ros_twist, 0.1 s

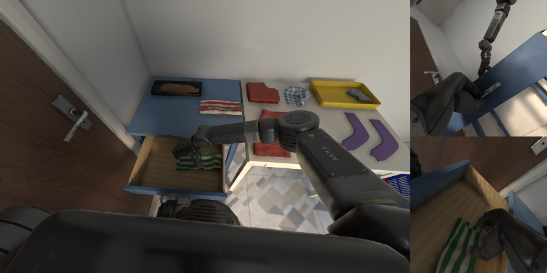R 367 137 727, 7 -2 -100, -3 100 -2, 51, tips 14 14 125, 21 80 126, 4 80 125, -13 80 122, -27 82 109. L 151 152 689, 89 2 -45, -45 2 -89, 0, tips 15 -41 124, 18 -51 125, 4 -48 124, -12 -51 122, -27 -53 108. Base. Head 5 55. Camera 80 7 1375, 54 5 -84, 9 -100 0

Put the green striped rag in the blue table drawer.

right_twist: {linear: {x: -0.001, y: 0.053, z: -0.063}, angular: {x: 0.00, y: 0.00, z: 0.00}}
right_gripper: {position: 0.051}
right_thumb: {thumb_x: 0.000, thumb_y: 0.000, thumb_z: 0.000}
right_index: {index_x: 0.000, index_y: 0.000, index_z: 0.000}
right_middle: {middle_x: 0.000, middle_y: 0.000, middle_z: 0.000}
right_ring: {ring_x: 0.000, ring_y: 0.000, ring_z: 0.000}
right_little: {little_x: 0.000, little_y: 0.000, little_z: 0.000}
left_twist: {linear: {x: 0.000, y: 0.005, z: -0.001}, angular: {x: 0.00, y: 0.00, z: 0.00}}
left_gripper: {position: 0.000}
left_thumb: {thumb_x: 0.000, thumb_y: 0.000, thumb_z: 0.000}
left_index: {index_x: 0.000, index_y: 0.000, index_z: 0.000}
left_middle: {middle_x: 0.000, middle_y: 0.000, middle_z: 0.000}
left_ring: {ring_x: 0.000, ring_y: 0.000, ring_z: 0.000}
left_little: {little_x: 0.000, little_y: 0.000, little_z: 0.000}
cmd_vel: {linear: {x: 0.000, y: 0.000}, angular: {z: 0.00}}
head: {pan: 0.00, tilt: 0.00}
